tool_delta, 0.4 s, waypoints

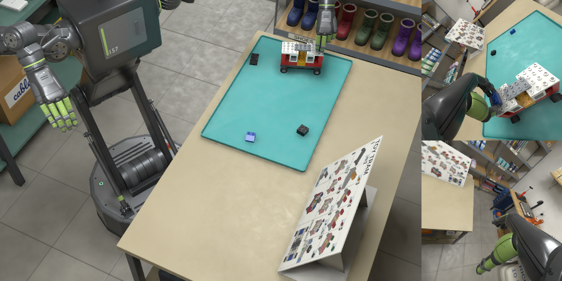R -425 1060 954, 0 100 0, 58 0 -82, 96, tips 15 -12 123, 21 106 124, 4 106 125, -13 107 122, -28 104 102. L 384 1381 1560, 3 100 -4, 10 3 99, 25, tips 15 -28 124, 23 -68 125, 6 -68 125, -11 -43 56, -22 -42 51. Base. Camera 2323, -2 78 62, 100 3 0

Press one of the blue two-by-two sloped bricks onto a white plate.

R498499500t500500500 L502500513500500500485t503470489i498516495m500515495r500500500l500500500 B500500500
